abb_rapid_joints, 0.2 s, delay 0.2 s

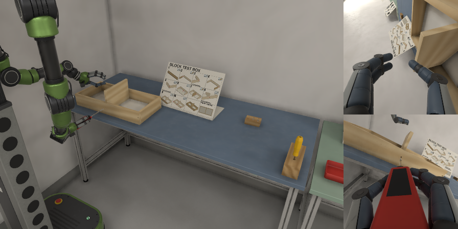R joints -66 -9 50 -128 -37 -145, 374 -2 49, 100 -1 -5, 1 -87 50, 35, tips 0 -26 144, 12 25 146, -12 26 146. L joints -4 1 84 31 -51 -73, 603 31 218, 56 -82 -14, 18 29 -94, 34, tips 0 26 146, 12 -25 147, -12 -25 147. Torso joints 772. Base. Camera -575 -1167 905, 74 44 -50, 50 -86 -1
T_ROB_R: MoveAbsJ [-66.3,-8.8,49.7,-128.3,-37.4,-145.5], vmax, fine, tool0;
T_ROB_R: g_MoveTo 34.9;
T_ROB_R: Set_thumb [0.0,-26.4,144.3];
T_ROB_R: Set_index [11.5,25.4,145.6];
T_ROB_R: Set_middle [-11.5,25.7,146.2];
T_ROB_L: MoveAbsJ [-4.1,1.3,84.3,31.1,-50.8,-73.4], vmax, fine, tool0;
T_ROB_L: g_MoveTo 33.8;
T_ROB_L: Set_thumb [0.0,25.8,145.7];
T_ROB_L: Set_index [11.5,-25.3,146.7];
T_ROB_L: Set_middle [-11.5,-25.0,146.8];
Set_torso [772.5];
Set_base [0.0,0.0,0.0];

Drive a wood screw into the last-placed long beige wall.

T_ROB_R: MoveAbsJ [-66.3,-8.9,50.0,-128.2,-37.2,-145.6], vmax, fine, tool0;
T_ROB_R: g_MoveTo 19.9;
T_ROB_R: Set_thumb [0.0,13.0,125.0];
T_ROB_R: Set_index [11.5,-9.2,128.8];
T_ROB_R: Set_middle [-11.5,-7.6,132.7];
T_ROB_L: MoveAbsJ [-10.1,-1.2,87.7,29.6,-50.4,-32.7], vmax, fine, tool0;
T_ROB_L: g_MoveTo 33.7;
T_ROB_L: Set_index [11.5,-25.4,146.6];
T_ROB_L: Set_middle [-11.5,-24.6,146.8];
Set_base [-0.1,0.1,0.0];
